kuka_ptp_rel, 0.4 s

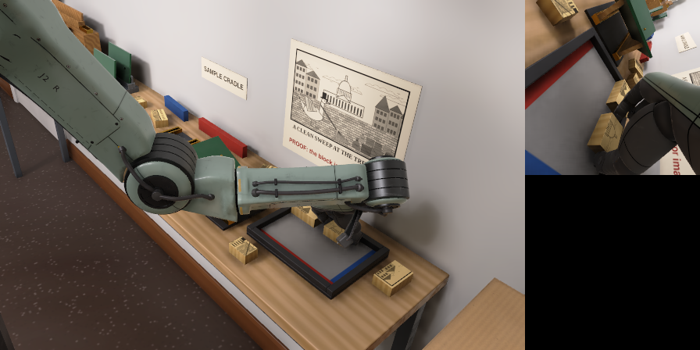R joints 69 31 64 44 -100 -132, 422 -478 30, 37 -21 -90, 50 87 0, 33, tips 20 20 149, 19 90 150, 8 54 76, -13 52 68. Torso joints 612. Base. Camera -346 -540 646, 80 25 -55, 32 -95 5

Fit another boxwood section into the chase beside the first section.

PTP_REL {A1 0.00, A2 0.15, A3 -0.41, A4 -0.03, A5 0.18, A6 -0.19}
GRIP(38.2)
SET_thumb({thumb_x -0.9, thumb_y -12.7, thumb_z 1.1})
SET_index({index_x -1.1, index_y 12.9, index_z 1.1})
